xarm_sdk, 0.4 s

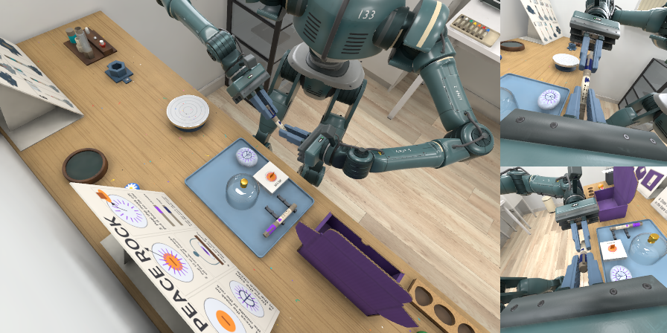R 401 -62 147, 20 84 -51, 97 -23 0, 14. L 415 -4 117, -22 -94 -26, -97 23 -1, 12. Base. Camera 925 64 743, -50 -14 -86, -43 90 10
right.set_servo_cartesian([400.8, -61.7, 146.5, 180.0, -59.3, 76.5])
right.set_gripper_position(106)
left.set_servo_cartesian([414.8, -3.7, 117.5, -178.5, -74.9, -104.7])
left.set_gripper_position(96)
base.move(0.0, 0.0, 0.0)

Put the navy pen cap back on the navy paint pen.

right.set_servo_cartesian([400.8, -61.9, 146.6, 180.0, -59.2, 76.5])
right.set_gripper_position(229)
left.set_servo_cartesian([414.7, -4.0, 117.4, -178.9, -75.0, -104.5])
left.set_gripper_position(3)
base.move(0.1, 0.0, 0.0)
